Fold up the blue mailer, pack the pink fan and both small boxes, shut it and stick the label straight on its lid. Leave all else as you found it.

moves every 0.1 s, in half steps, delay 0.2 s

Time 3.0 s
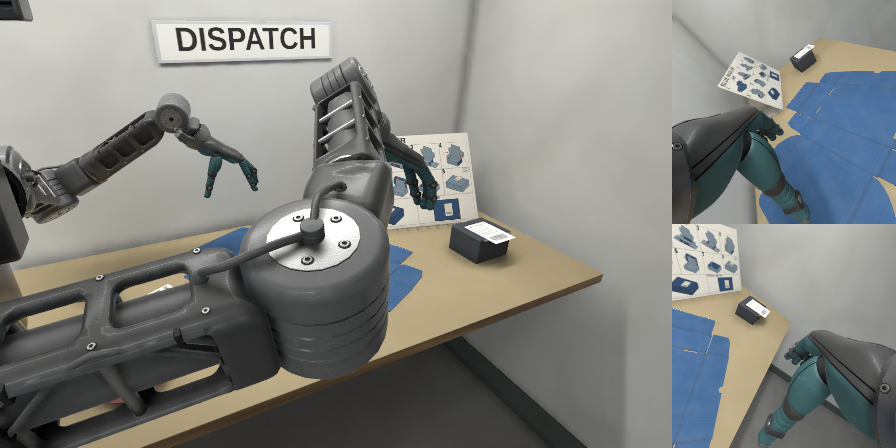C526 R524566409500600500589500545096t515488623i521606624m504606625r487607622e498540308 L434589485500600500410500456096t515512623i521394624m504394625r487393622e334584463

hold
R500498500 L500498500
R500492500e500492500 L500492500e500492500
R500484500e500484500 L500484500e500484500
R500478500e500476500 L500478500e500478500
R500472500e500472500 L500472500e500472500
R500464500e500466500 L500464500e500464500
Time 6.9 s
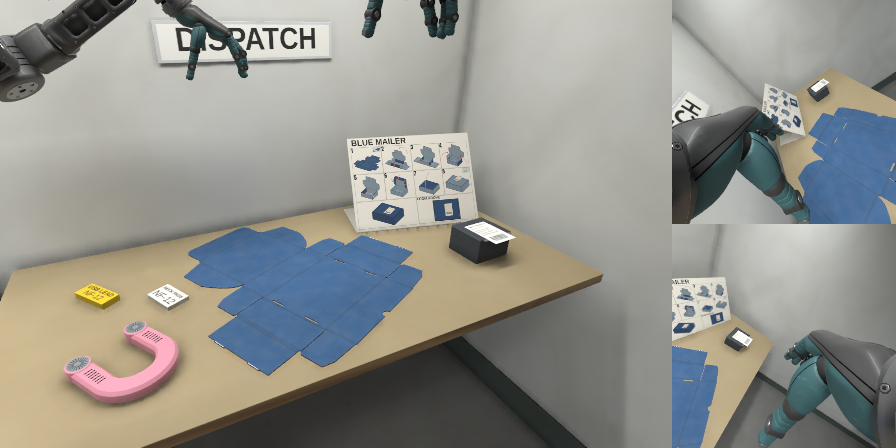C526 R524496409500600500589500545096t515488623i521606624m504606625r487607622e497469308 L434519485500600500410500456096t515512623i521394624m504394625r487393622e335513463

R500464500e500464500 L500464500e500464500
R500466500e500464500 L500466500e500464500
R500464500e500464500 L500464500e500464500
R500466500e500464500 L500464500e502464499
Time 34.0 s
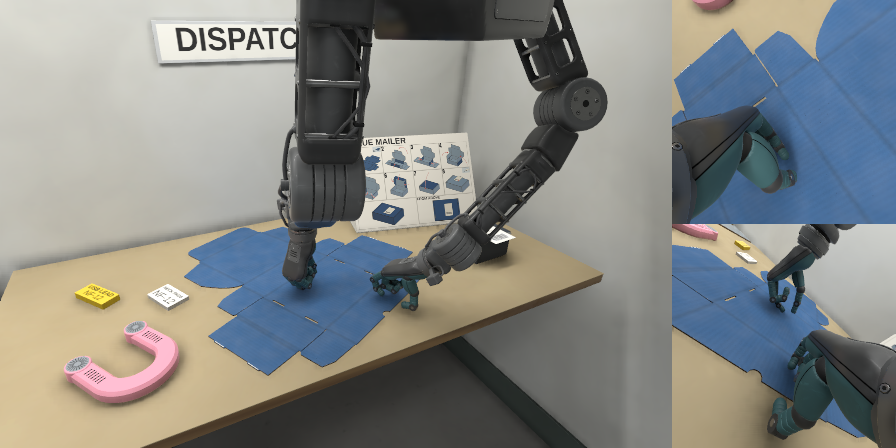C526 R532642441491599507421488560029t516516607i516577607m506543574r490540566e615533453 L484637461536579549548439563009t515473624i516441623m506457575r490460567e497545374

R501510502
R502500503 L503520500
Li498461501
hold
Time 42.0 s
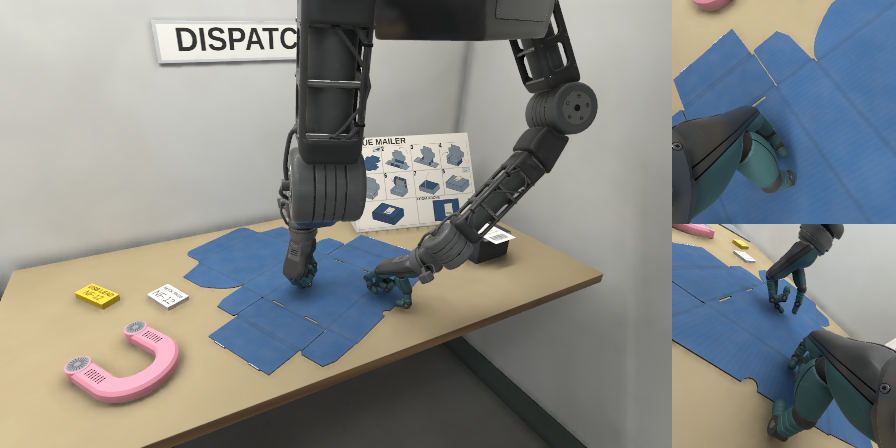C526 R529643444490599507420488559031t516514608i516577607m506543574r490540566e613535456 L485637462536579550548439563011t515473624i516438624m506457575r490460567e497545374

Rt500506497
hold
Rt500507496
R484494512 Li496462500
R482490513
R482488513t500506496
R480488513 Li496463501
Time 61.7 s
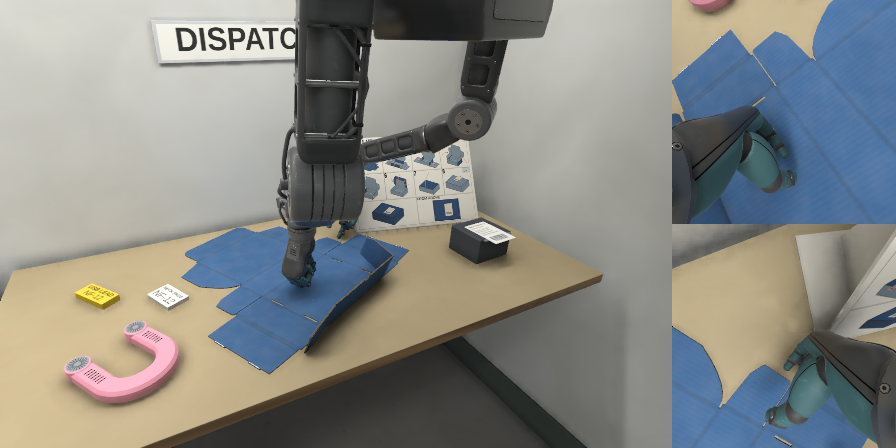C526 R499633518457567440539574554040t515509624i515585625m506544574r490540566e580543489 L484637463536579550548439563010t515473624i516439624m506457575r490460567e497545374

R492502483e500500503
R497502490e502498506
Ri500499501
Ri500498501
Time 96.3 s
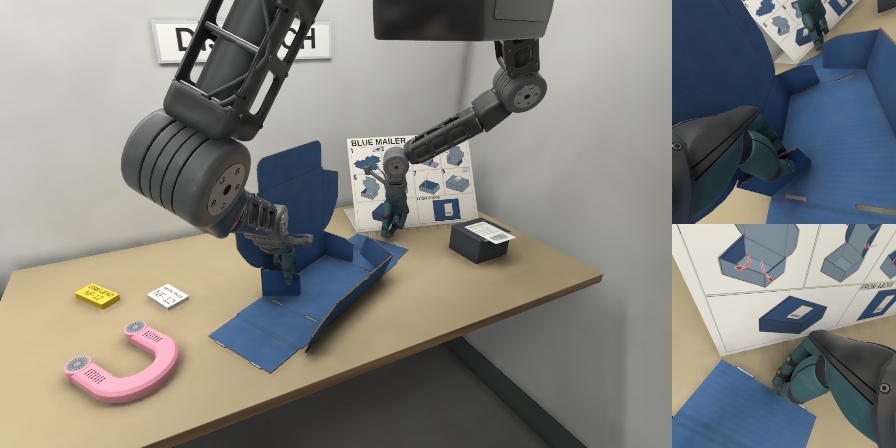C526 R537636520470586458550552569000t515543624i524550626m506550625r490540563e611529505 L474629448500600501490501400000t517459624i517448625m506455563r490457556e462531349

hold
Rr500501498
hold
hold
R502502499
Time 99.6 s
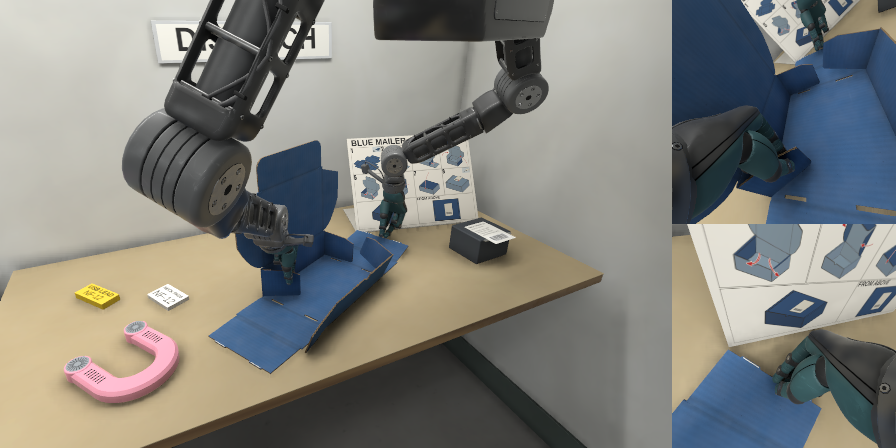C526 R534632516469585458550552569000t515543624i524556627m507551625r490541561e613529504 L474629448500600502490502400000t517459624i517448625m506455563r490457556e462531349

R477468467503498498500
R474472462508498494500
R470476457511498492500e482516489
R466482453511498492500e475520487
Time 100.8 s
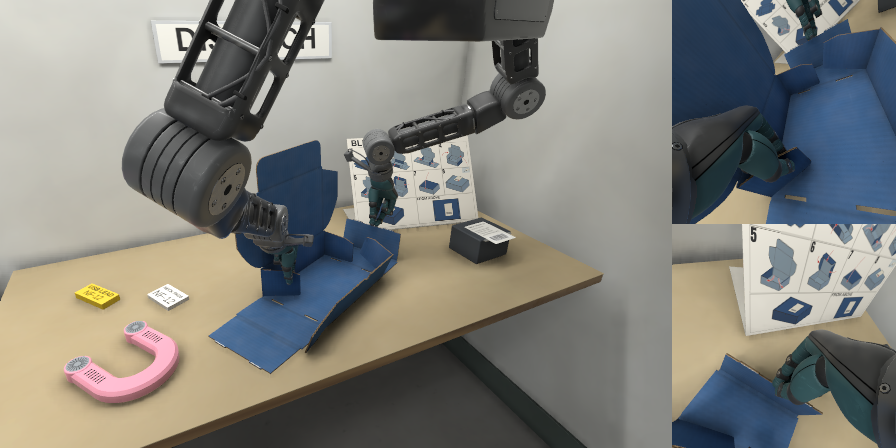C526 R526620506477592469554539575000t514541624i523549625m506551625r490541561e609532501 L474629448500600502490502400000t517459624i517448625m506455563r490457556e462531349

R523492527480500513500
R530496540475500517500
R535510546473500521500i499498499
R536522548473500521500
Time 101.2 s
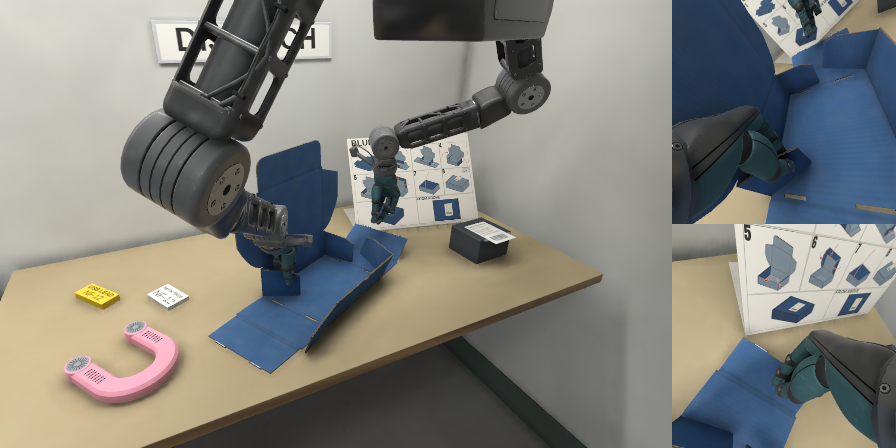C526 R529618509470586458550551570000t515542624i524551626m506551625r490541561e616526505 L474629448500600501490501400000t517459624i517448625m506455563r490457556e462531349

R534536542476500521500 L500524490
R529546538479498521500
R523558527484498522500
R515564516491500522500e484516492
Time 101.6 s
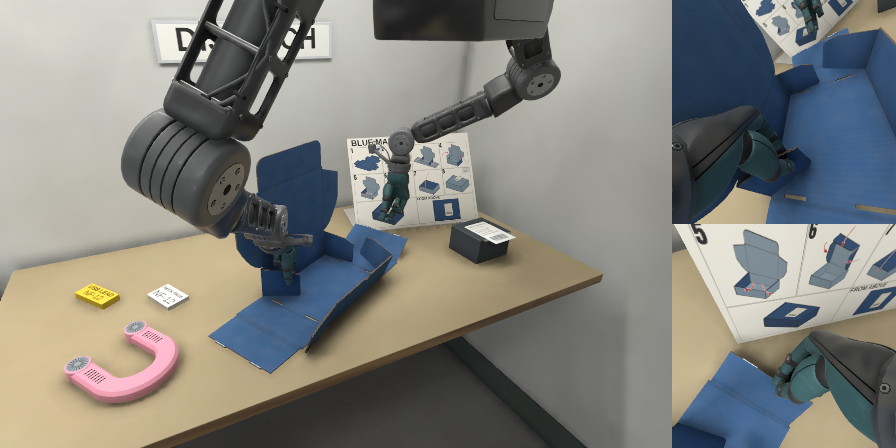C526 R536624518458570443540571558000t515542624i524551625m506551625r490541561e619522509 L474629448500600502490502400000t517459624i517448625m506455563r490457556e462531349

R504556489493500520500
R495542466492500516500
R488526448491500512500
R482508441492498506500
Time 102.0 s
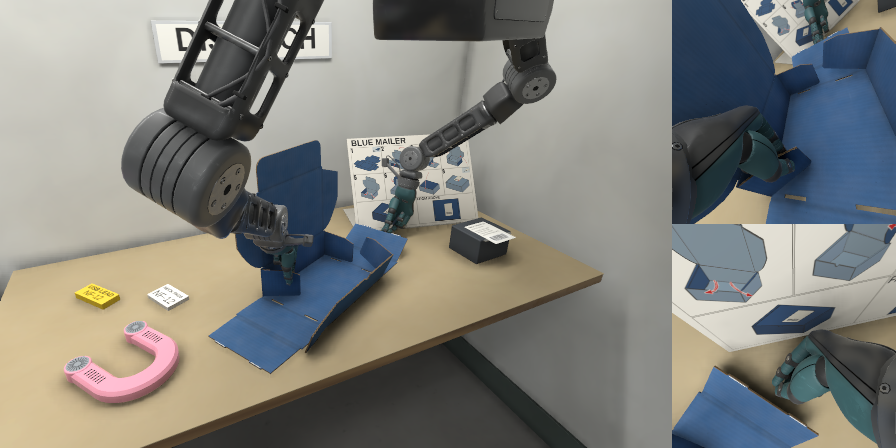C526 R537636518447557437527582551000t515542624i524551625m506551625r490541561e616526506 L474629448500600502490502400000t517459624i517448625m506455563r490457556e462531349

R481484449495498504500
R481466459t500504498i499497499
R483454471502500499500t500503499
R481452472503500498500i499498499
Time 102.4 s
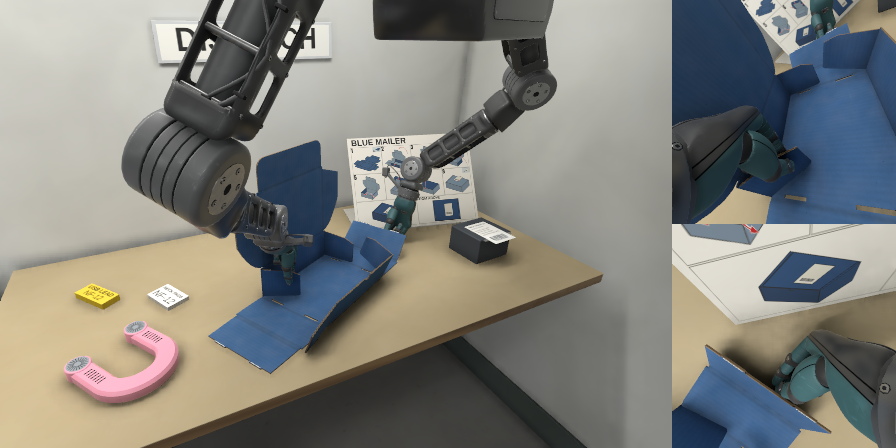C526 R533635508446552434523584548000t515542624i524551625m507551625r490541561e618526503 L474629448500600501490501400000t517459624i517448625m506455563r490457556e462531349

R479454469505500496500t500500499i499499500m499500500r500500501
R477456467506502495500t500495500i500504500m500504500r500499503
R476460465508502494500t500491501i501507500m500507500r500499505
R475466461510502493500t500490502i501509501
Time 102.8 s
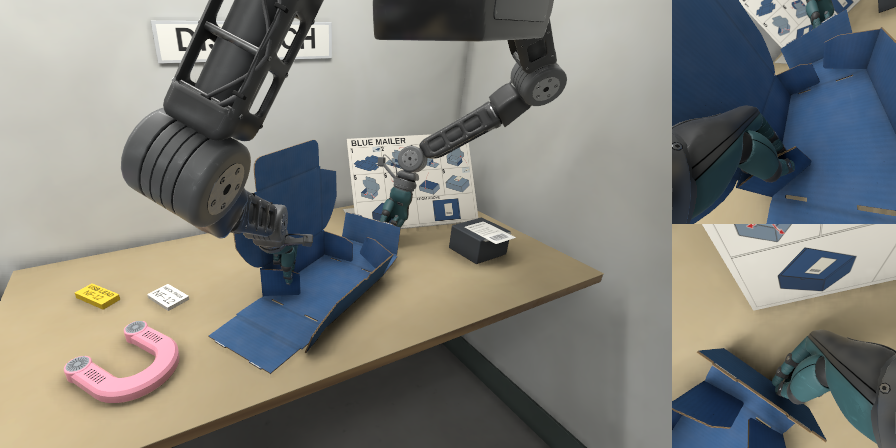C526 R529625502447556436525582551000t515544623i524552626m506552625r490541561e621524502 L474629448500600502490502400000t517459624i517448625m506455563r490457556e462531349

R473472461513502490500t500487502i500507500m500506500
R474478459514500489500t500485502i499505500m500505501e487518480
R474484459516500488500t500485501i499504499m500505500
R473488458518502487500t500493500i500505500m500505500
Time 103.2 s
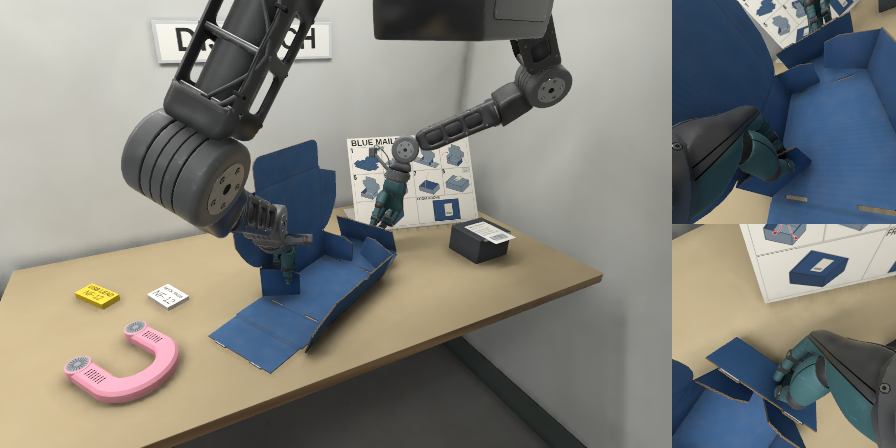C526 R523617494451566443532574559014t515532624i524561626m506562625r490540566e621527497 L474629448500600501490501400000t517459624i517448625m506455563r490457556e462531349

R472492456519504485500t500499500i500504500m500505500
R470498457522504483500t500499500i500505500m500506500
R474502462524502482500t500499500i500504500m500503500 L500524490
R477504467525502483500t500496500i500506500m500504500
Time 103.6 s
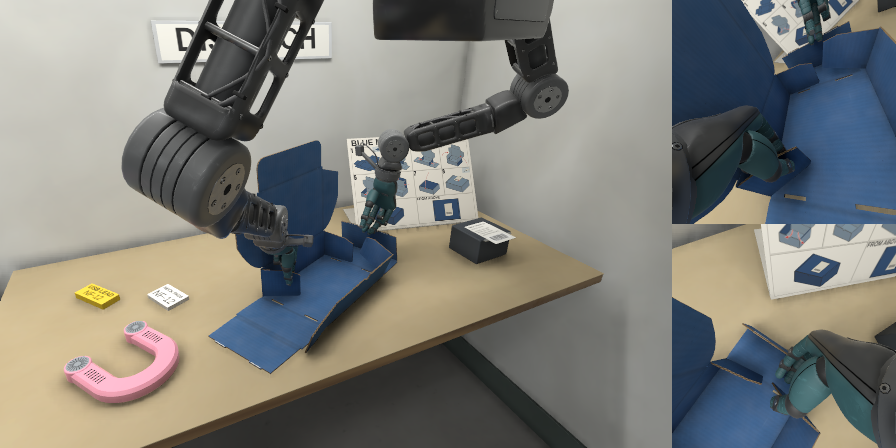C526 R518616487456577453540563567026t515525624i524566626m506567625r490540566e614534489 L474629448500600501490501400000t517459624i517448625m506455563r490457556e462531349

R487508480522502486500m500503500
R493510490516502488500t500495500i500505500m500504500
R499514496511502492500m500503500
R497516492506502495500t500497500m500503500
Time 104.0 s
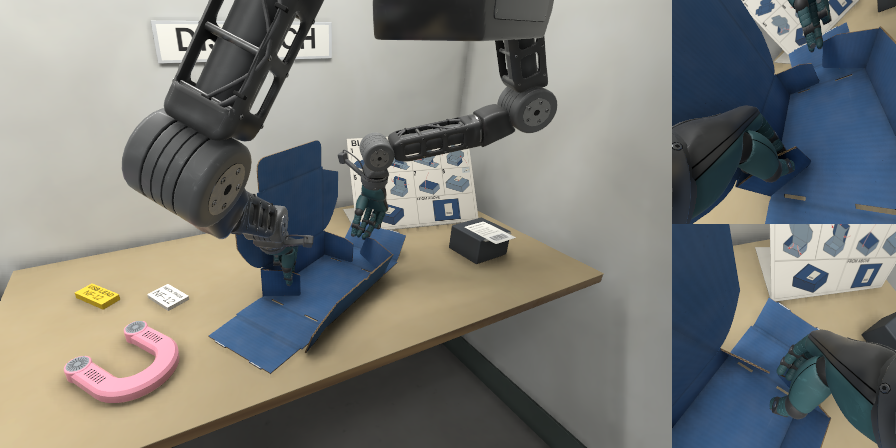C526 R514617482465588468547546575035t515522624i524572626m506572625r490540566e606539482 L474630448500600501490501400000t517459624i517448625m506455563r490457556e462531349

R496518488502500499500i500501500e486506498
R495518486497500502500
R500512490
R504508492496500501500m499502501
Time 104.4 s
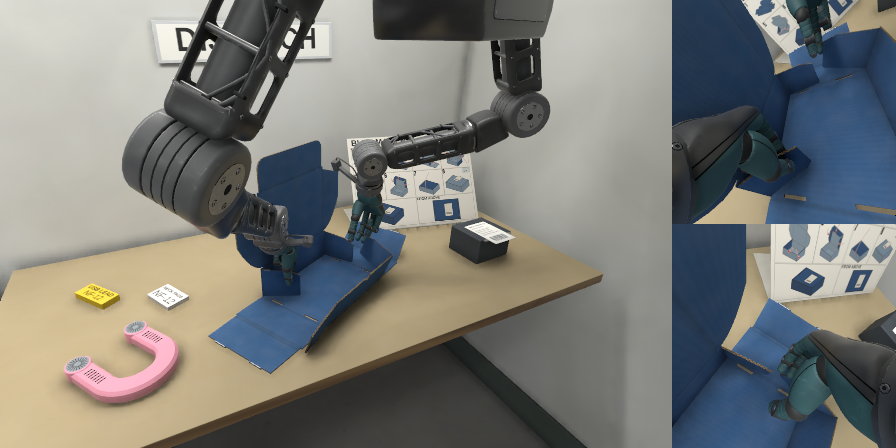C526 R512620481467590472549542577041t515518624i524575626m507574625r490540566e603540481 L474630448500600502490502400000t517459624i517448625m506455563r490457556e462531349

hold
Rm498503501
R508502494
R513488500
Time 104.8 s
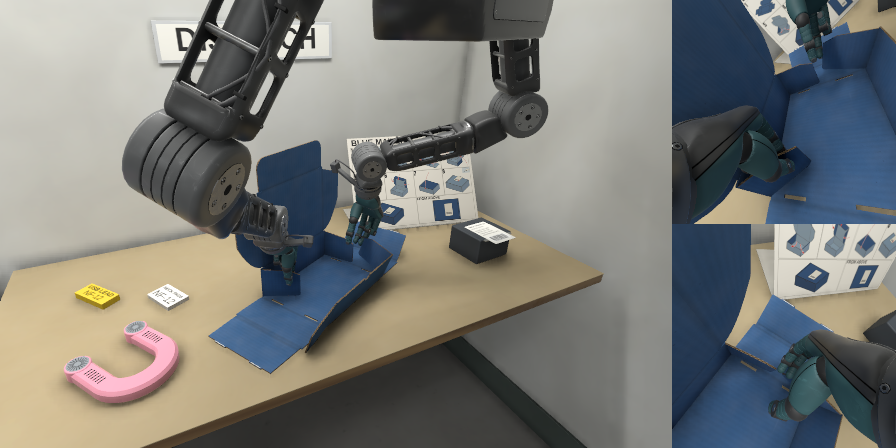C526 R512621480466589471548543576041t515518624i524575626m507574625r490540566e603540481 L474630448500600502490502400000t517459624i517448625m506455563r490457556e463531349

R520472513t500506500i500494500m499497501
R528462534493500500500
R537462552488500501500m500495500
R546474563485498504500t500503499i500497499m501498499e550464552
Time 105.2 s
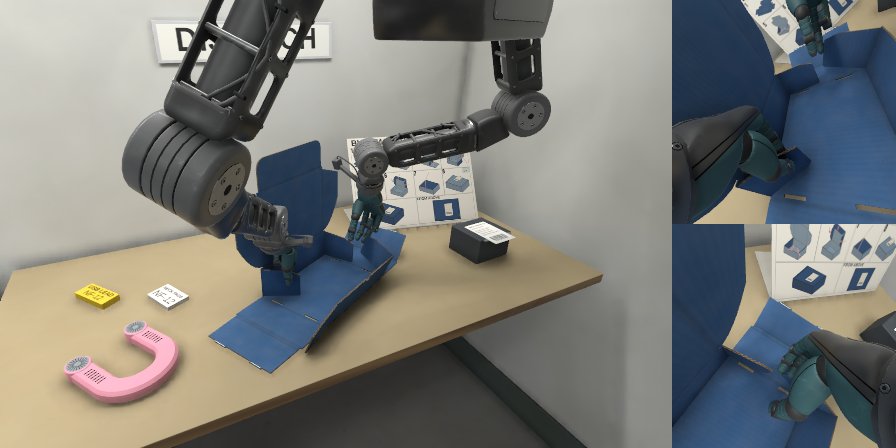C526 R515616483466589469548545575034t515522625i524571626m506573626r490540566e607538484 L474630448500600502490502400000t517459624i517448625m506455563r490457556e462531349

R549488568481498505500t501508498i500495499m500496499r500500498
R551494570479498506500t500500501i500501500m500498500r500500501
R551496570478498507500t500498501r500500501
R551504570478498507500r500500501
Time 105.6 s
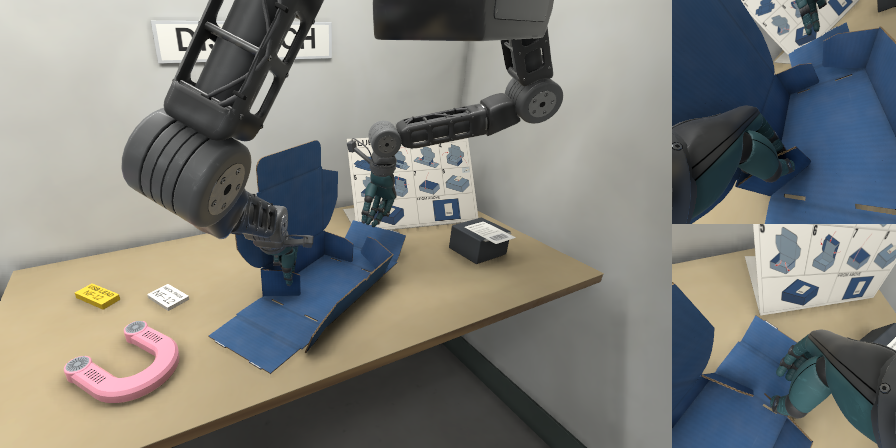C526 R525612497464583457546556569024t515528624i524567625m506569625r490540565e618530495 L474630448500600502490502400000t517459624i517448625m506455563r490457556e462531349

R547514568479500506500i500501500
R540536555484500505500
R527556542488498507500t500504500i500496500m500496500e493496518
R507568515492498506500t500508498i500497499m500497499r500500499e477518503
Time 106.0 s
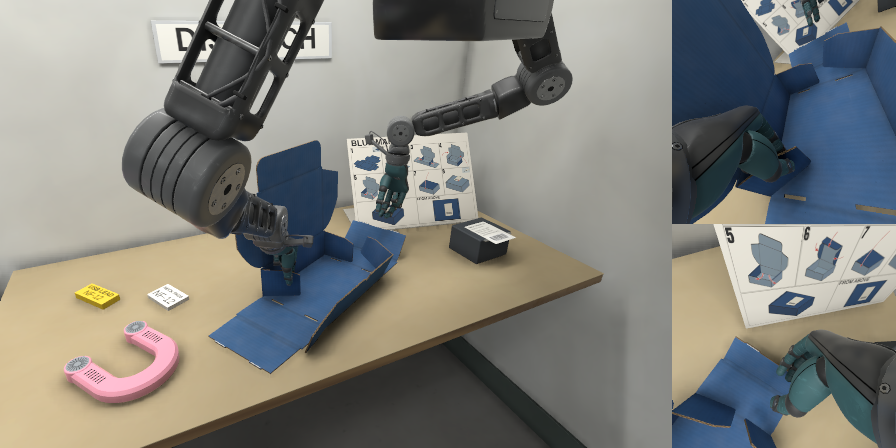C526 R534613510461574446543567561029t515525625i524570625m506569625r490540566e623522502 L474630448500600502490502400000t517459624i517448625m506455563r490457556e462531349

R490570490495500504500t500503500i500497500m500497500r499500500e466532485
R485554474t500507498i500497499m500497499r500500499
R487534477t500498501i500499501m500500501r500500501
R493516488t500505499i500498500m500498499r500500499
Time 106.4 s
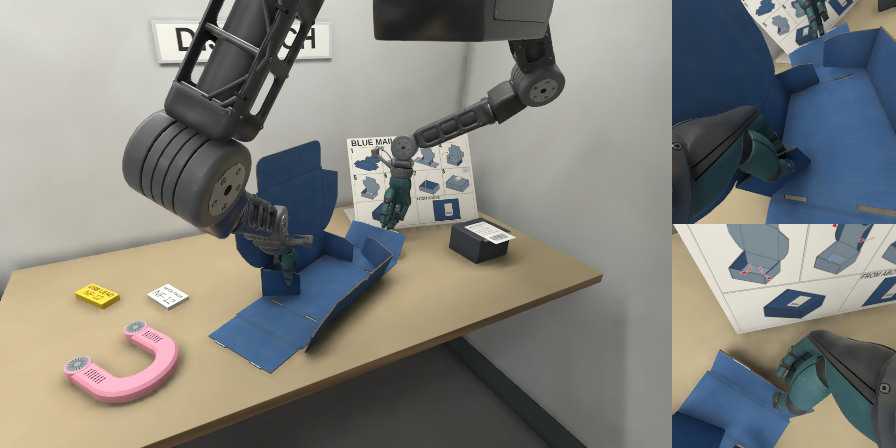C526 R534627511458569441539572557021t515530624i524566625m506566625r490540566e618527501 L474630448500600501490501400000t517459624i517448625m506455563r490457556e462531349

Rt500496501i500500501m500501501r500500501
Rm500501500
Rt500496501i500501500
Rt500504500i500494500m500495500
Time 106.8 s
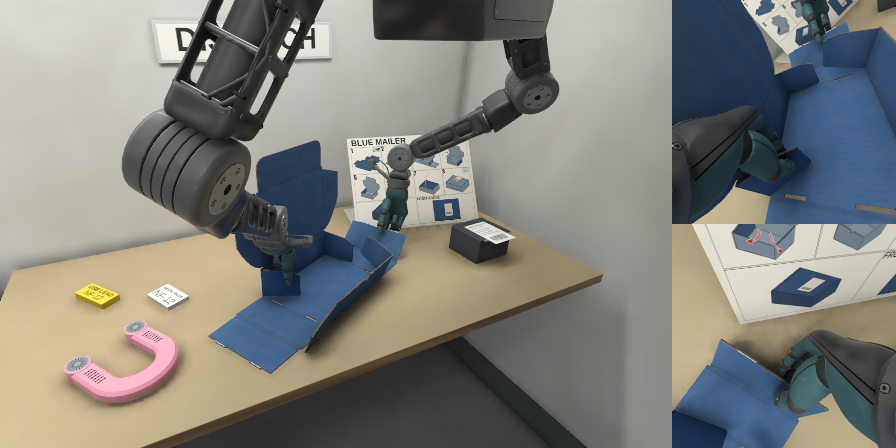C526 R533630509458570441540572557019t515531624i524565626m506565625r490540566e616529500 L474630448500600501490501400000t517459624i517448625m506455563r490457556e462531349

Rm500495500
Rt500505500i500494500m500495500
Rt500504500i500494500m500495500
Rt500504500i500494500m500495500
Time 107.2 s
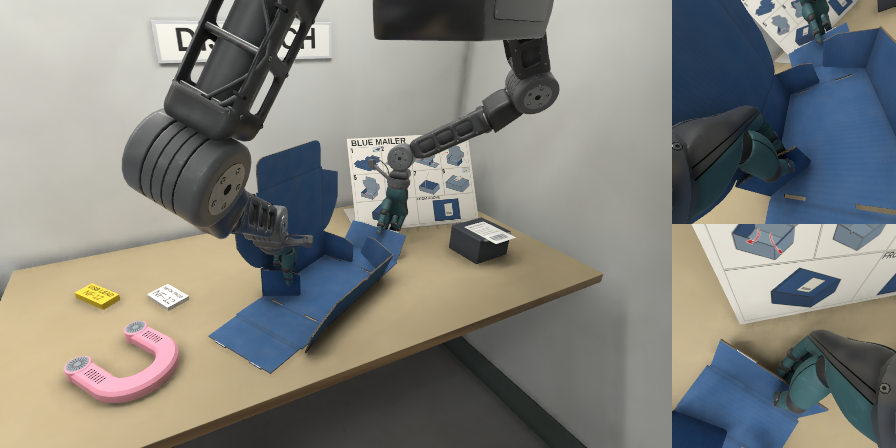C526 R533630509459570441540572557012t515533624i524560626m506561625r490540567e616529500 L474630448500600501490502400000t517459624i517448625m506455563r490457556e462531349

Rt500504500i500493500m500495500
Rt500504500m500495500
Rt500504500i500498499m500495500
Rt500503499i499496498m500499499r500500499
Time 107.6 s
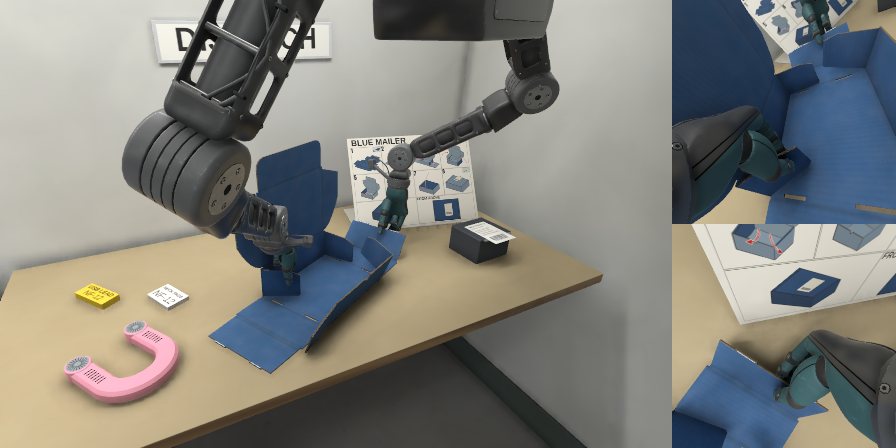C526 R533630509459570441540572557002t515537624i524554626m506555625r490540567e616529500 L474630448500600501490502400000t517459624i517448625m506455563r490457556e462531349

Rt501510496i498493497m500497497r500500497
Rt501516493i497490496m500495496
Rt502516494m500494497r500500497
Ri497490496r500500497
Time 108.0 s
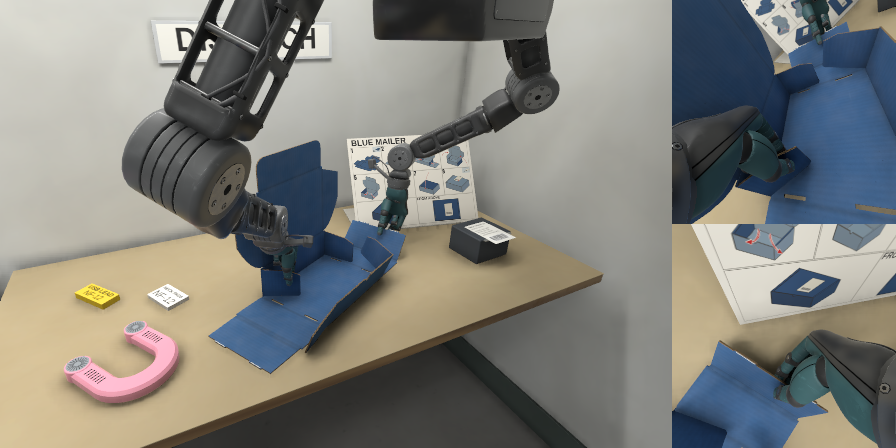C526 R533630509459570441540572557000t515539624i524552626m506553624r490540565e616529500 L474630448500600501490501400000t517459624i517448625m506455563r490457556e462531349

Rr500500497
Rr500500497
Rr500501497
hold
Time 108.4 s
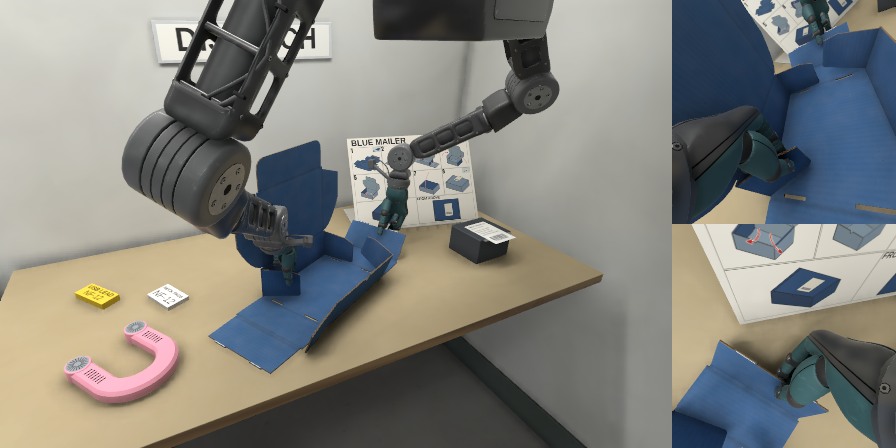C526 R533630509459570441540572557000t515539624i523552626m507553624r490540561e616529500 L474630448500600501490501400000t517459624i517448625m506455563r490457556e462531349

R502498499r500501497
R499488496506500495500
R496476491513500490500
R491464484519500485500r500501499
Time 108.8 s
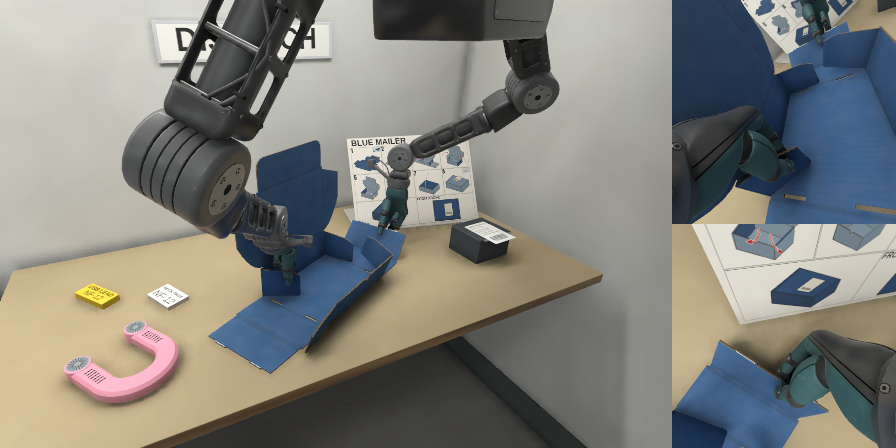C526 R533630509459570442540571558000t515539624i523552626m507553624r490541557e616529499 L474630448500600502490502400000t517459624i517448625m506455563r490457556e462531349

R487456480524498482500
R485454477528500481500
R482454473528500481500
R481454472528500481500
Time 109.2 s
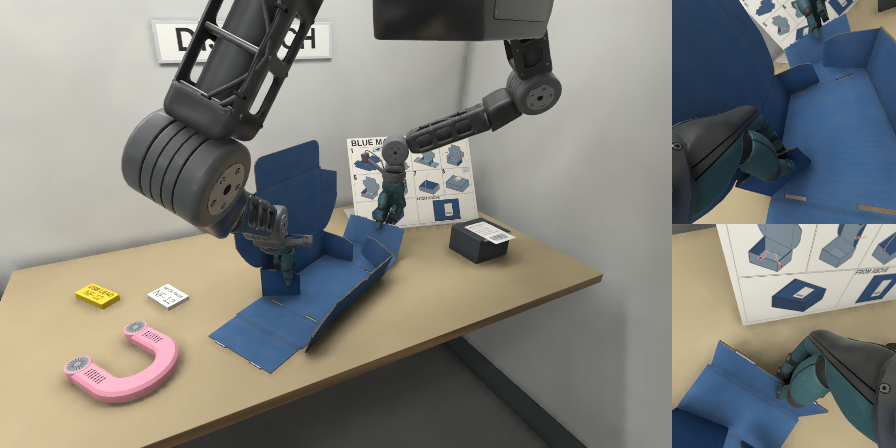C526 R530622506468583454547556568000t515539624i523552626m507553624r490542556e616530497 L474629448500600502490502400000t517459624i517448625m506455563r490457556e462531349

R480458470527500479500
R477462467525500481500
R475466461525500481500
R475470461528500481500e444528480
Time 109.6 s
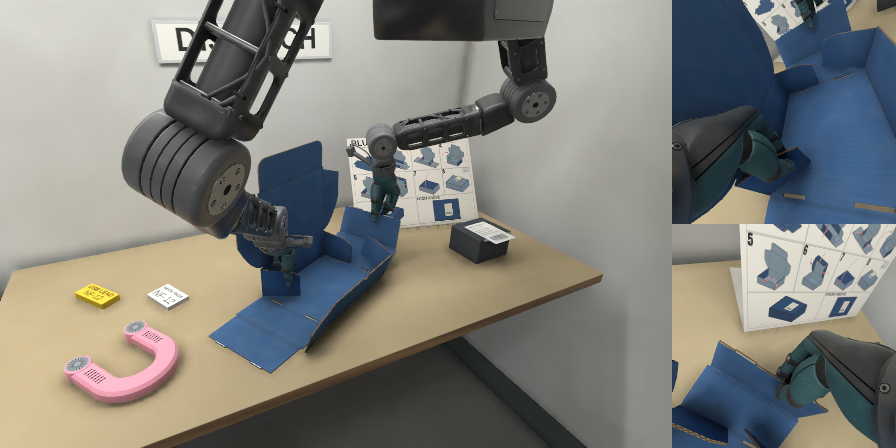C526 R526613500481594473554533577000t515539624i523552626m507553624r490542556e608536492 L474630448500600501490501400000t517459624i517448625m506455563r490457556e462531349

R473474461528498481500e439526479 L501524492
R471478459525498481500e434524472
R469482456524500482500 L500524490
R469486456522500486500e441518452
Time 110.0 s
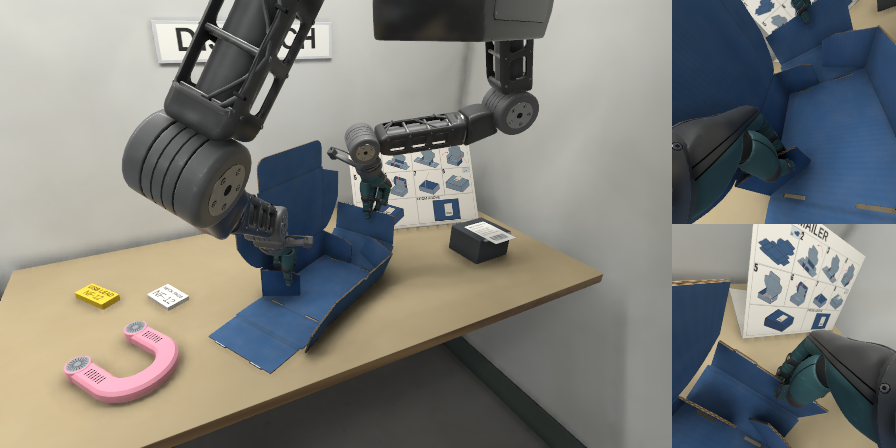C526 R521608492495600493557509582000t515539624i523552626m507553624r490542556e595541486 L474630448500600502490502400000t517459624i517448625m506455563r490457556e463531350

R470488457516500491500e459514423
R479492466506500495500e475508431
R487496477e485504464
R494496489
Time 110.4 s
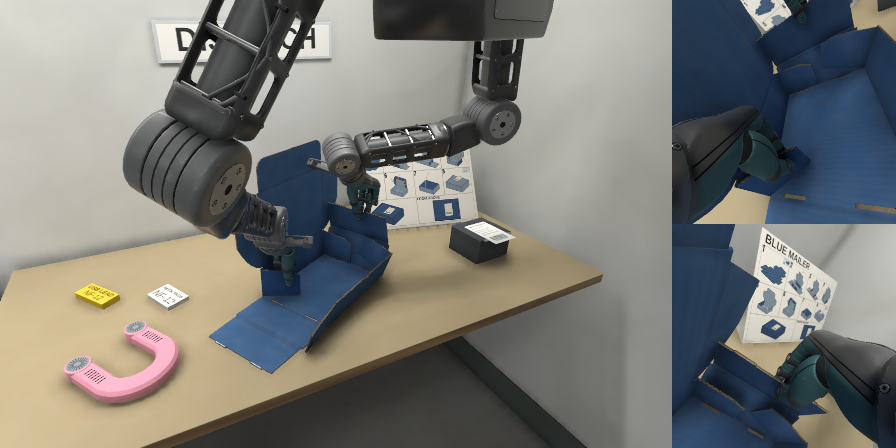C526 R515605484504600507557492582000t515539624i523552626m507553624r490542556e586544473 L474630448500600502490502400000t517459624i517448625m506455563r490457556e462531350

hold
hold
hold
R509502508t500508497i499495498m499497499
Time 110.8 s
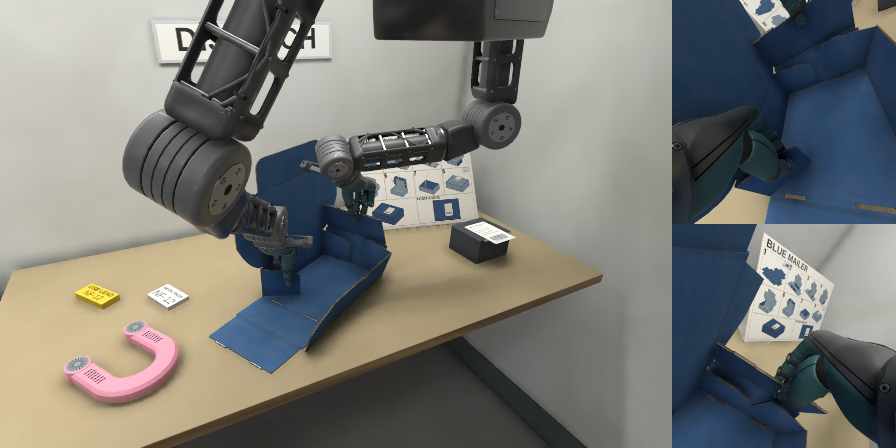C526 R513605482505600507557491582000t515539624i523552626m507553624r490542556e585545472 L474630448500600502490502400000t517459624i517448625m506455563r490457556e462531350

R516504518t501500500i500499500m500499500
R523504530494500502500t500498500i500502500m500502500
R528506537488500507500t500499500i500501500m500501500
R532512541482500513500t500498500i500503500m500503500
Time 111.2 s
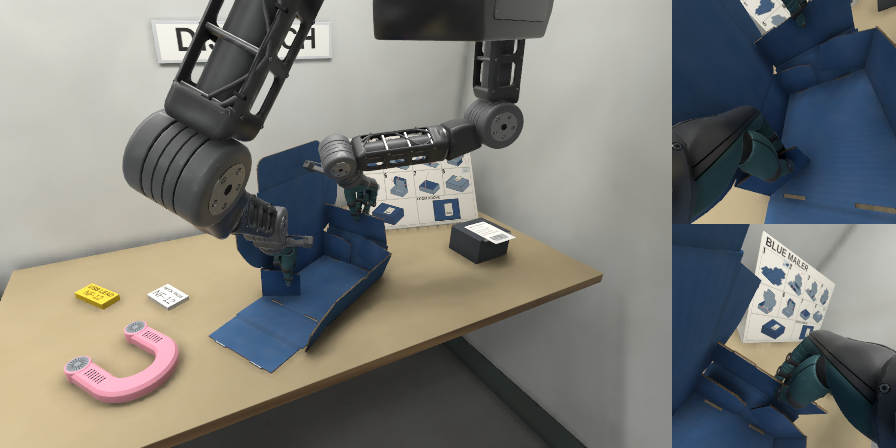C526 R516606485504600505557493582001t516537624i524553626m507553625r490542556e588544474 L474630448500600501490501400000t517459624i517448625m506455563r490457556e462531350

R533516540476500518500t500500499i499500500m500501500
R533518540473500518500t500494500i500510500m500508500r500499503
R530522540473500518500t500496500i500507499m500506500r500499505e556480530
R526526538475500517500t500492500i500510499m500509500r500498506e550478530
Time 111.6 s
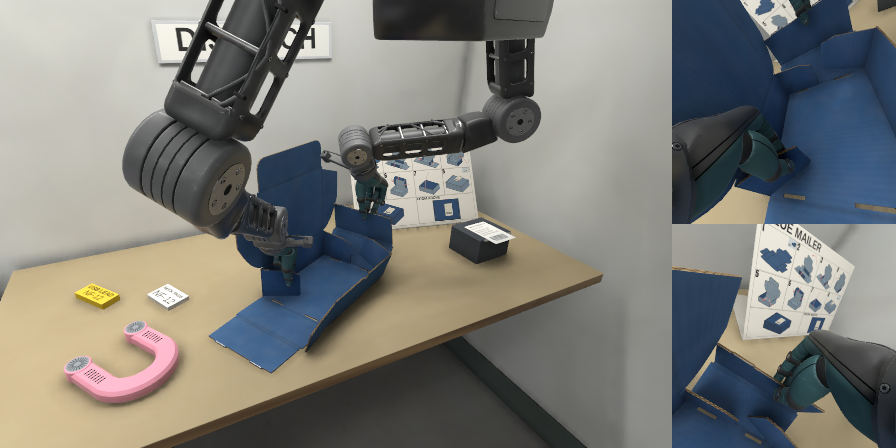C526 R523609495491599487556516581011t515533624i523559626m507559625r490542558e601541479 L474630448500600501490501400000t517459624i517448625m506455563r490457556e462531350

R527522535477500515500r500499506e547478525
R523498530482500513500i500503500r500499505
R521472527489500508500
R518460524492500506500
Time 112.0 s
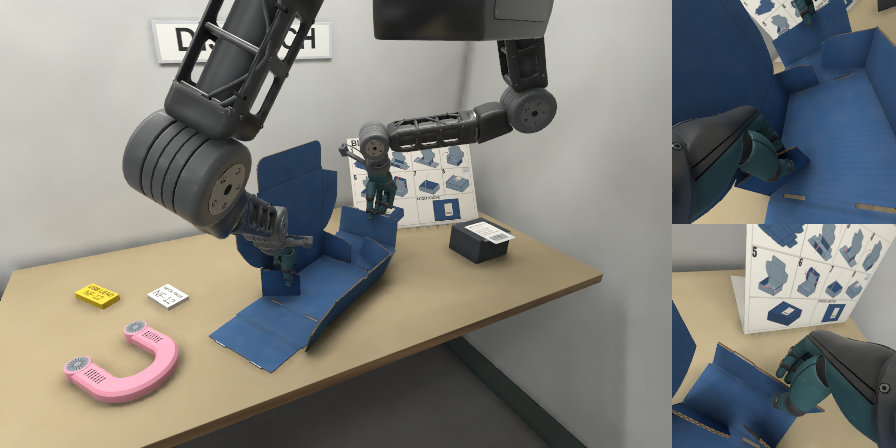C526 R527612501481594473554533577023t515528624i523566625m507566625r490540564e611536485 L474630448500600501490501400000t517459624i517448625m506455563r490457556e462531350

R517462519494500505500
R511478512
hold
R502500499
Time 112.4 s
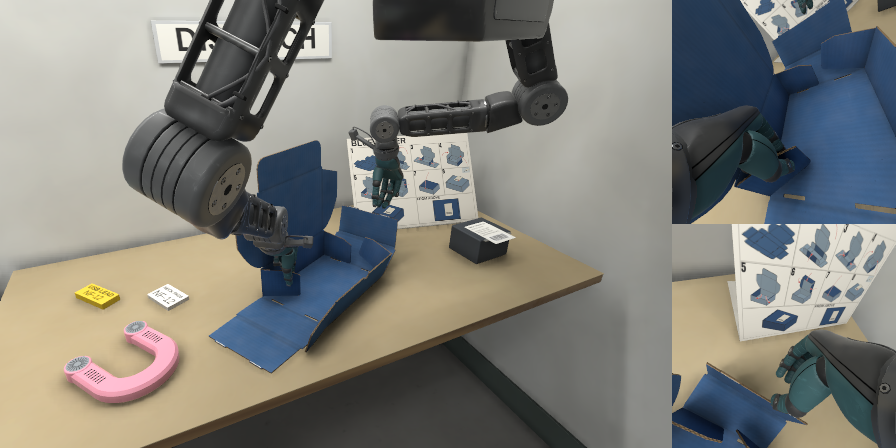C526 R530604505477592469553539576023t515527624i523566625m507566625r490540566e616533487 L474630448500600501490501400000t517459624i517448625m506455563r490457556e462531350

R502500499
R503502500498500501500t500503500i500496500m500496500
R505510504492500506500
R509520508488500511500t500503500i500495500m500496500
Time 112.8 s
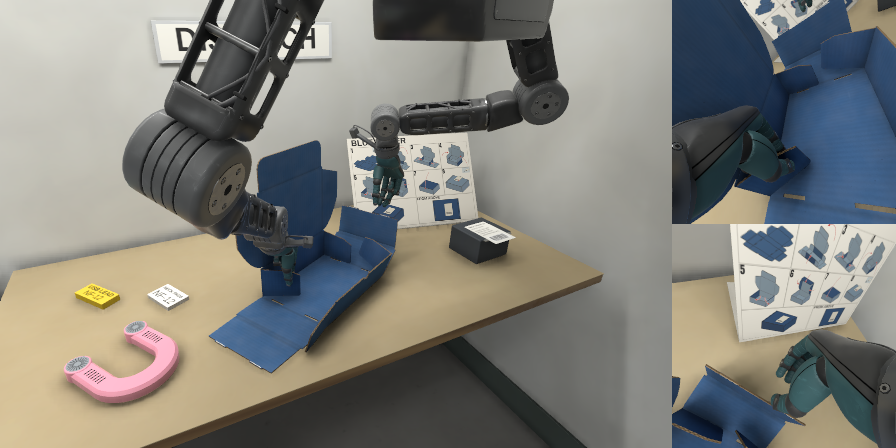C526 R530604505476592467552540575020t516528624i523564625m507564625r490540566e616533487 L474630448500600501490501400000t517459624i517448625m506455563r490457556e462531350

R512530513482500516500t499503500i500495500m500496500
R515538516477498523500m500496500
R515540516475498524500t500503500e527480515
R512542513475498524500t500503500i500495500m500496500e518484517
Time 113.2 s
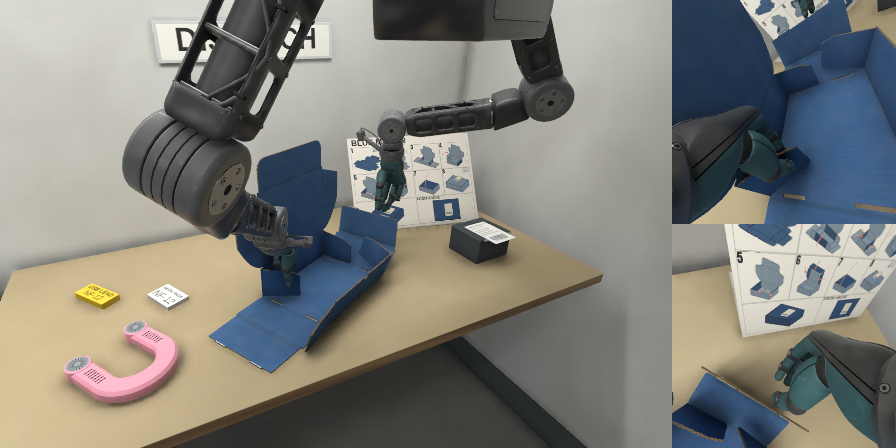C526 R531610507467584456546555570012t515532624i524559625m507559625r490540566e621530488 L474630448500600501490501400000t517459624i517448625m506455563r490457556e462531350

R506544508477498525500m500496500
R503548500477500525500t500503501i500495500m500496501
R494550489475500524500t500503501i500495500m500495501
R484548479477498523500t500504500m500495500
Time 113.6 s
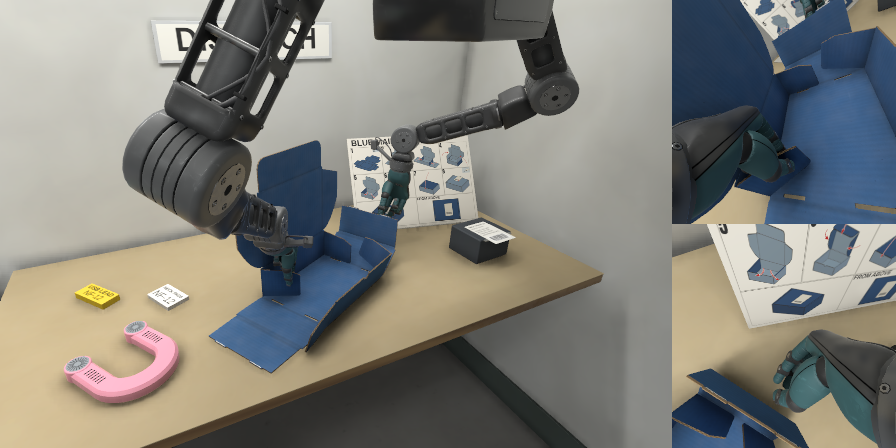C526 R532621508452564440532576557004t515535624i524554626m507554626r490540566e623528490 L474630448500600501490501400000t517459624i517448625m506455563r490457556e462531350

R475534464484498515500t500506500
R469516453493498508500t500501500i500505500m500505500
R472494453t500499500i500507500m500506500
R477478463t500496500m500506500
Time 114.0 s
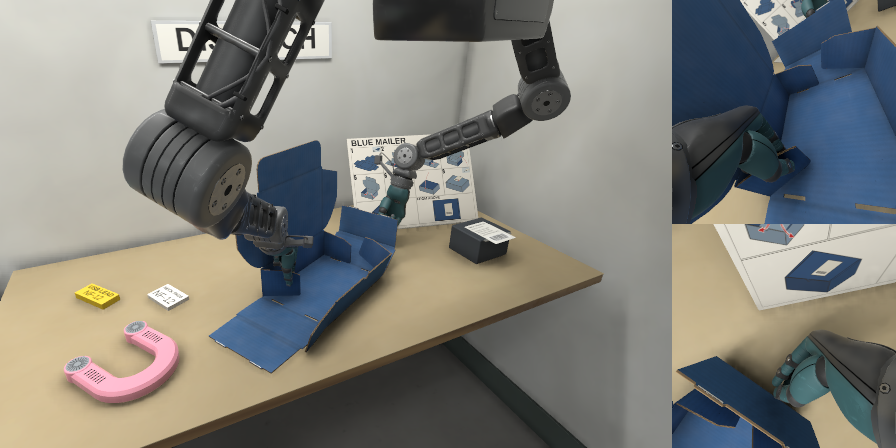C526 R527626501447553434523584549000t515540625i524552626m507552626r490540566e618532488 L474630448500600501490501400000t517459624i517448625m506455563r490457556e462531350

R479474466502502499500t500494500i500504500m500504500
R478478464503502498500t500492500i500504500m500505500
R477482463505500496500t500491500i500504500m500505500
R476488465505500496500t499490500i500505500m500505500
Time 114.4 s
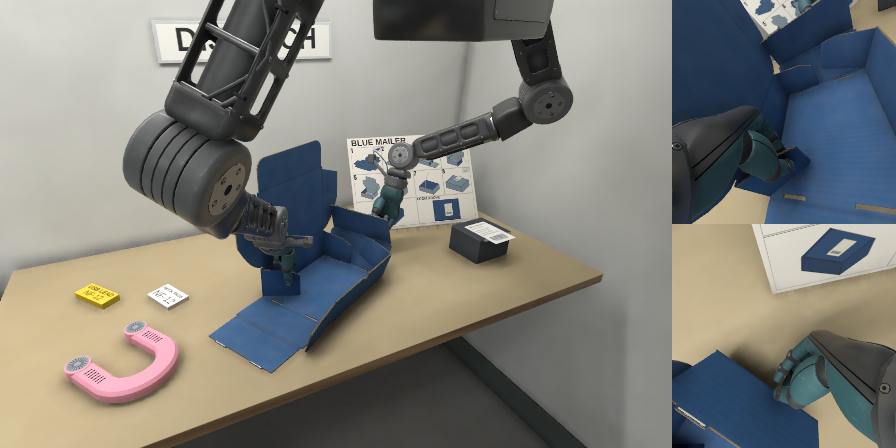C526 R521621493447555435524583551010t515534624i524559625m507560625r490540566e618533484 L474630448500600501490501400000t517459624i517448625m506455563r490457556e462531350

R477494467t499491500i500505500m500504500
R480498470t499490500i500506500m500505500
R483500475t500492500i500504500
R485502477t500492500i500505500m500505500
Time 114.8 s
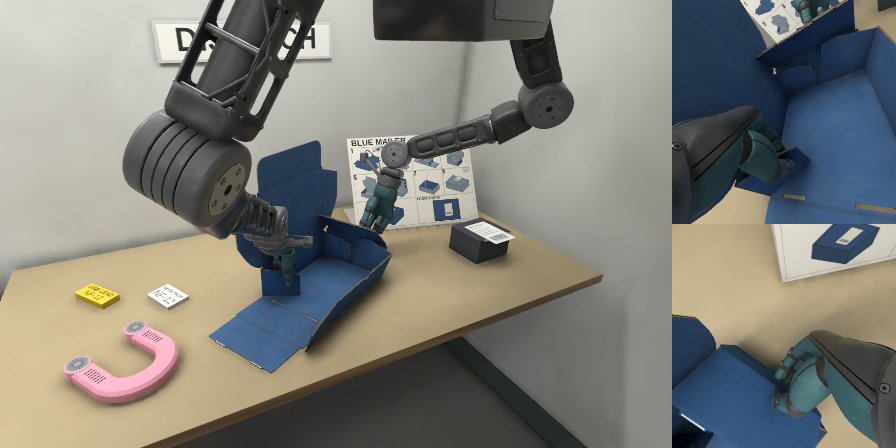C526 R516619487447557436525582552024t514525624i524565625m507565625r490540566e616534480 L474630448500600501490501400000t517459624i517448625m506455563r490457556e462531350

R485504477502500499500t501495500m500504500e488506494
R486506475505500496500t501495500i500504500m499505500
R489504478514502489500t501498500m499504500
R490502477524504482500t501498500i500504500m499504500
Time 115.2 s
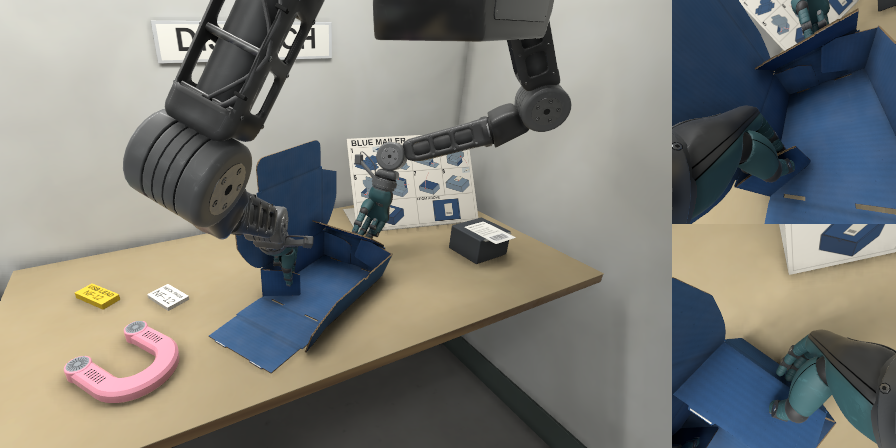C526 R513620483449560439527579555039t515517624i524571625m506572625r490540566e614536478 L474630449500600502490502400000t517459624i517448625m506455563r490457556e462531350

R491502482529504478500m500503501
R492504483530504480500t500498500i500499500m500502500
R495504486531504479500t500500501i500499500m501500500
R496504488531504479500t500501501i500501500
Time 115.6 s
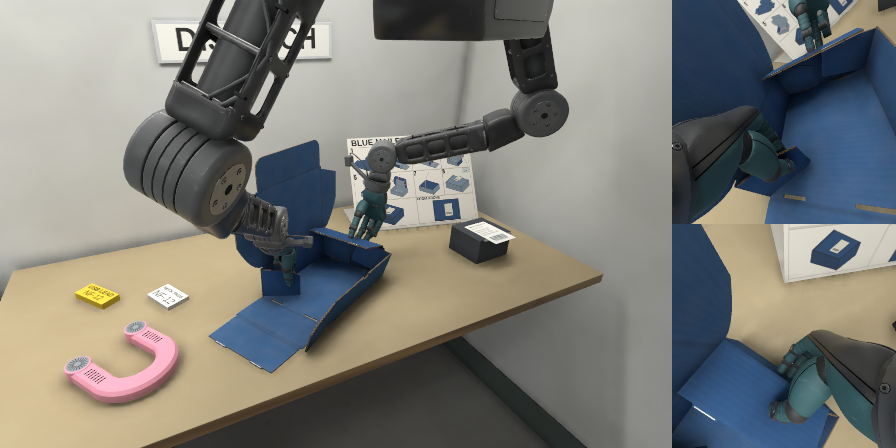C526 R512621481458579455540561569043t515516623i524573625m506576625r490540566e609538471 L474630448500600501490501400000t517459624i517448625m506455563r490457556e462531350

R497504490524502482500t500502501i500502500
R498504491516502488500
R501506494510502493500t500502500
Rt501503500 L500524487
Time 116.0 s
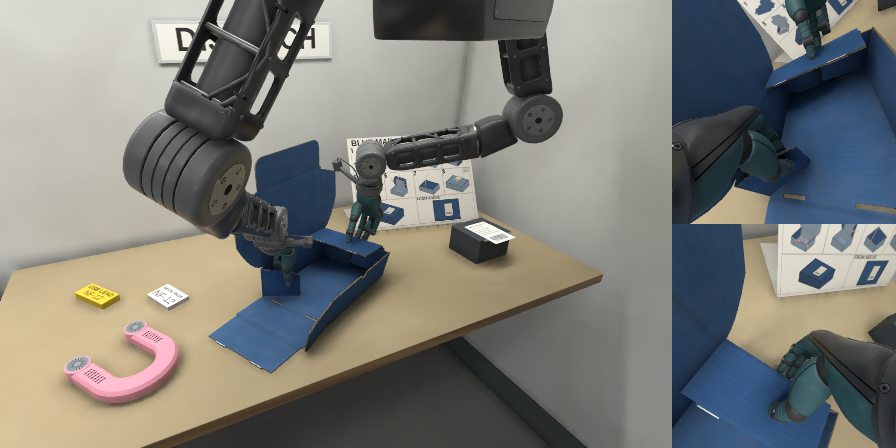C526 R512620481466588468547546576043t514517624i524575625m507575625r490540566e603540466 L474630448500600501490501400000t517459624i517448625m506455563r490457556e462531350

hold
hold
R505508496510500493500t502503500e492504519
R505508496518502487500e481508527
R502518493525504481500t502504500e462512516
